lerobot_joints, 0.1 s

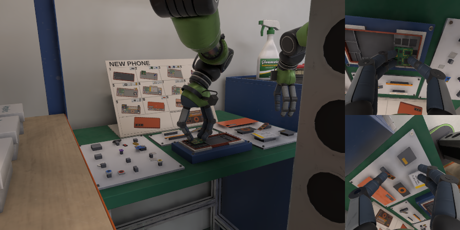R joints 13 -32 109 -17 -40 -153, 298 -292 87, 0 0 -100, -87 50 0, 65, tips 0 -42 146, 12 40 147, -12 40 147. L joints -46 -4 81 -27 -106 -45, 309 50 45, -2 -1 -100, 1 100 -1, 22, tips 0 20 145, 12 -20 147, -12 -19 147. Torso joints 824. Base. Camera -282 428 271, 87 -44 -23, -46 -89 -2
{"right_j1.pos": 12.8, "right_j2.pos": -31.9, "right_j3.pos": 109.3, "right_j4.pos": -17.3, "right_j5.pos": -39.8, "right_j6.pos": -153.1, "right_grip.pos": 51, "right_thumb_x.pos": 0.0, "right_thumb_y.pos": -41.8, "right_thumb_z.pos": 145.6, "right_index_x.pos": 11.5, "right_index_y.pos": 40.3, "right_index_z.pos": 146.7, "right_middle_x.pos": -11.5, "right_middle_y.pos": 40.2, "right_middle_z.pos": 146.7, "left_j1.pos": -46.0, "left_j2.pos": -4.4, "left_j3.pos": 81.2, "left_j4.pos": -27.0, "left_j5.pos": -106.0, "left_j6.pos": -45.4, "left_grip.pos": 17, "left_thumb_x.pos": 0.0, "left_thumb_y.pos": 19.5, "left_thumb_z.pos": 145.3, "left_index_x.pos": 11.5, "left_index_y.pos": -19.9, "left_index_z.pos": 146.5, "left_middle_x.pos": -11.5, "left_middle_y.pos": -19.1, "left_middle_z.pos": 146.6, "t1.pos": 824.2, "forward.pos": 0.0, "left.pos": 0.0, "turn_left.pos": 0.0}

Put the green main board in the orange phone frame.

{"right_j1.pos": 12.8, "right_j2.pos": -31.9, "right_j3.pos": 109.2, "right_j4.pos": -17.3, "right_j5.pos": -39.8, "right_j6.pos": -153.2, "right_grip.pos": 52, "right_thumb_x.pos": 0.0, "right_thumb_y.pos": -42.1, "right_thumb_z.pos": 145.6, "right_index_x.pos": 11.5, "right_index_y.pos": 40.1, "right_index_z.pos": 146.7, "right_middle_x.pos": -11.5, "right_middle_y.pos": 40.4, "right_middle_z.pos": 146.4, "left_j1.pos": -46.0, "left_j2.pos": -4.0, "left_j3.pos": 80.2, "left_j4.pos": -27.0, "left_j5.pos": -105.5, "left_j6.pos": -45.3, "left_grip.pos": 6, "left_thumb_x.pos": 0.0, "left_thumb_y.pos": 15.0, "left_thumb_z.pos": 143.9, "left_index_x.pos": 11.5, "left_index_y.pos": -15.5, "left_index_z.pos": 145.6, "left_middle_x.pos": -11.5, "left_middle_y.pos": -14.9, "left_middle_z.pos": 145.2, "t1.pos": 824.2, "forward.pos": 0.0, "left.pos": 0.0, "turn_left.pos": 0.0}
